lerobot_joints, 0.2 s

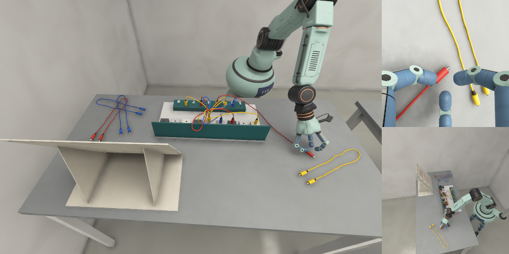R joints 34 33 107 90 24 -57, 527 -264 34, 59 2 -80, 44 -84 30, 26, tips 0 -22 133, 18 11 133, -18 11 133. Torso joints 255. Base. Camera 644 -931 688, -58 34 -74, 52 85 -2
{"j1.pos": 33.6, "j2.pos": 33.2, "j3.pos": 107.1, "j4.pos": 89.7, "j5.pos": 24.2, "j6.pos": -57.3, "grip.pos": 19, "thumb_x.pos": 0.0, "thumb_y.pos": -21.6, "thumb_z.pos": 132.8, "index_x.pos": 18.1, "index_y.pos": 10.6, "index_z.pos": 132.7, "middle_x.pos": -18.2, "middle_y.pos": 10.5, "middle_z.pos": 132.7, "t1.pos": 255.0, "forward.pos": 0.0, "left.pos": 0.0, "turn_left.pos": 0.0}

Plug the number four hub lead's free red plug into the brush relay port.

{"j1.pos": 32.7, "j2.pos": 35.9, "j3.pos": 105.7, "j4.pos": 93.7, "j5.pos": 23.6, "j6.pos": -60.8, "grip.pos": 19, "thumb_x.pos": 0.0, "thumb_y.pos": -21.6, "thumb_z.pos": 132.8, "index_x.pos": 18.7, "index_y.pos": 10.6, "index_z.pos": 133.1, "middle_x.pos": -18.9, "middle_y.pos": 10.8, "middle_z.pos": 133.0, "t1.pos": 255.0, "forward.pos": 0.1, "left.pos": -0.1, "turn_left.pos": 0.0}
